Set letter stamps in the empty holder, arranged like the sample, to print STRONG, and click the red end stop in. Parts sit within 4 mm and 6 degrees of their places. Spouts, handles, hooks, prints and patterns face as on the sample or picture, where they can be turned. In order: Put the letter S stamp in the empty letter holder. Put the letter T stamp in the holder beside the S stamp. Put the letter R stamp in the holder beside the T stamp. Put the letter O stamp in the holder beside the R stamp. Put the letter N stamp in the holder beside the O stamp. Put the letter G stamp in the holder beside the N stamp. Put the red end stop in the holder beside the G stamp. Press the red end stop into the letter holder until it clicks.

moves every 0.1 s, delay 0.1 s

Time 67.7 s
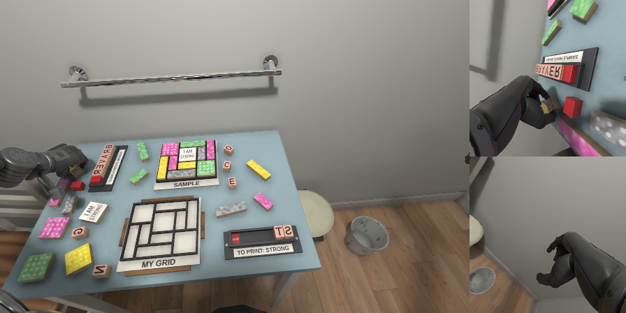C549 R659621338524592530474476593034t515513625i515580625m506543574r490540566l478539560e626595232 L372643362459587526446500416015t514475624i515434625m507456569r490459561l479460555e374542278

Lt501491499i502510498m500500499
Lt502485497i503515496m500500498r499499498l500499498e502498504
Lt502483496i503516495m500500497
Lt502483496i502517495m500500497r500499497l500499498
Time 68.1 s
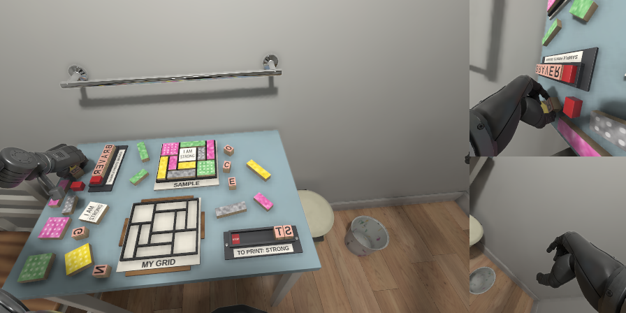C549 R659621338524592530474476593034t515513625i515580625m506543574r490540566l478539560e626595232 L372643362459587526446500416014t513475624i516435625m507456568r490459560l479460555e374542278

L500495499m500500497l500499498
L500488499r500499498
L502477500t502485496i502515495m500499498r500499498l500499498
L505469497t501490498i501510498e508469500
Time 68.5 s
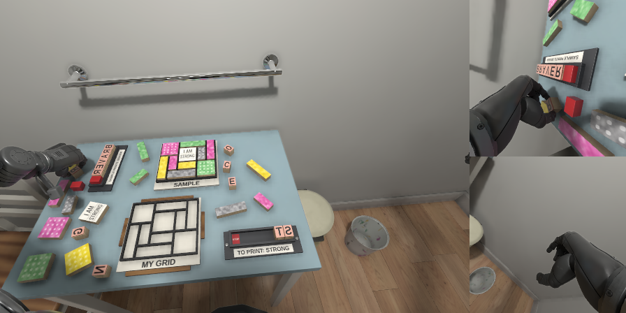C549 R659620338524592530474476593034t515513625i515580625m506543574r490540566l478539560e626595232 L372641362459587526446500416014t513474624i515435625m507456564r490458557l478458552e375540278

L514470489500504499500t501492498i501507498e506469493
L524477481500508499500l501500500e500478482
L528486477499512498500i501509497e493492474
L528491478498514497500t501490498i501511497
